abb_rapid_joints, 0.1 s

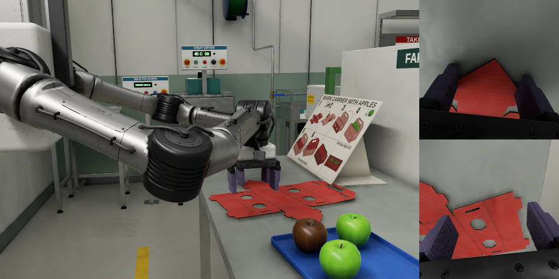R joints 64 33 -67 94 69 -99 -34, 552 -165 937, 1 0 -100, -100 1 -1, 94. L joints 70 17 -81 61 72 -84 -38, 642 114 863, 0 0 -100, 99 15 0, 78. Torso joints 345. Base. Camera 286 -982 1209, 19 97 -18, 98 -19 -2
T_ROB_R: MoveAbsJ [64.0,32.9,-66.8,94.1,68.5,-99.1,-34.5], vmax, fine, tool0;
T_ROB_R: g_MoveTo 94.0;
T_ROB_L: MoveAbsJ [70.1,16.9,-80.7,60.8,71.7,-83.6,-38.2], vmax, fine, tool0;
T_ROB_L: g_MoveTo 77.9;
Set_torso [344.7];
Set_base [0.0,0.0,0.0];

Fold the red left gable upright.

T_ROB_R: MoveAbsJ [63.9,32.9,-66.8,94.2,68.5,-99.1,-34.4], vmax, fine, tool0;
T_ROB_L: MoveAbsJ [69.7,18.1,-80.7,63.4,71.5,-83.9,-36.8], vmax, fine, tool0;
T_ROB_L: g_MoveTo 74.6;
Set_base [0.0,0.2,0.0];
